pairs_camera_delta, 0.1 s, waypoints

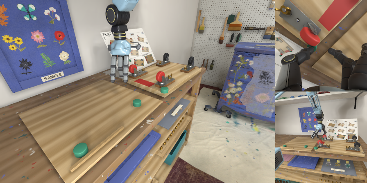R -80 -104 718, 3 87 49, -6 50 -87, 46, tips 0 -36 176, 30 124 157, 0 33 178, -30 124 157. Base. Camera 321, -4 -87 -48

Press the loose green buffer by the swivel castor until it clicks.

position x=+0 y=+5 z=+2 rotation rx=-0.2 ry=-0.1 rz=+0.0 grip=+1 thumb thumb_x=+0 thumb_y=-1 thumb_z=+0 index index_x=+0 index_y=+0 index_z=+0 middle middle_x=+0 middle_y=-1 middle_z=+0 ring ring_x=+0 ring_y=+0 ring_z=+0 | base forward=+0 left=+0 turn_left=+0.1
